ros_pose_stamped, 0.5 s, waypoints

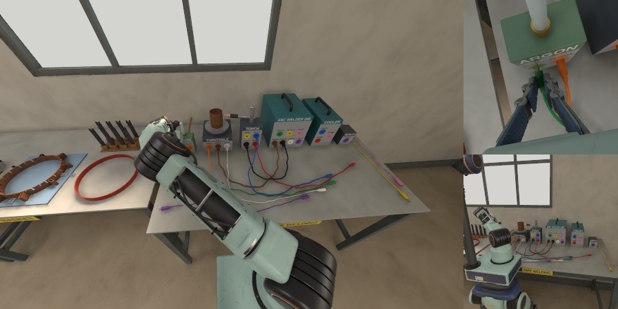R 672 383 846, 41 -1 -91, 0 -100 1, 14. Base. Head -4 46. Camera -1 129 1482, 69 -5 -72, -7 -100 0
pose: {position: {x: 0.6722, y: 0.3825, z: 0.8461}, orientation: {x: 0.977, y: -0.001, z: 0.211, w: 0.004}}
gripper: {position: 0.0142}
base: {forward: 0.0000, left: 0.0000, turn_left: 0.000}
head: {pan: -0.071, tilt: 0.802}

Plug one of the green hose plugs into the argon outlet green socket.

pose: {position: {x: 0.6989, y: 0.3786, z: 0.8480}, orientation: {x: 0.971, y: -0.003, z: 0.240, w: -0.002}}
gripper: {position: 0.0002}
base: {forward: -0.0002, left: 0.0000, turn_left: 0.001}
head: {pan: -0.068, tilt: 0.801}
